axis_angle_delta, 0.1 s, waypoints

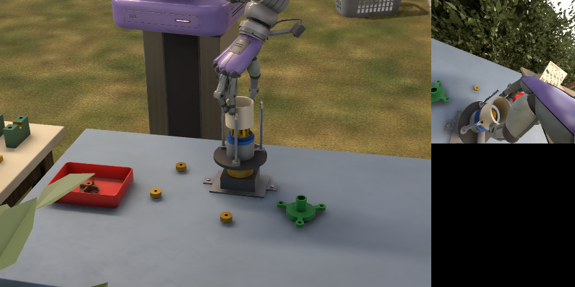R 561 404 1000, -1 1 -100, 90 -43 -1, 52, tips 15 12 122, 24 78 123, 6 80 123, -8 29 65, -16 31 56. Base. Camera 1735 777 1561, -83 -30 -47, -33 94 -2

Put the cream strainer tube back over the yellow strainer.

position: 0.0 0.0 -1.5; rotation: -0.75 -0.66 0.03 0.5; gripper: 3.8; thumb: 0.0 1.6 -0.3; index: -0.1 -1.0 -0.1; middle: 0.0 -0.9 -0.2; ring: 0.0 0.0 -0.2; little: 0.0 0.0 0.1
base: 0.0 0.0 0.0
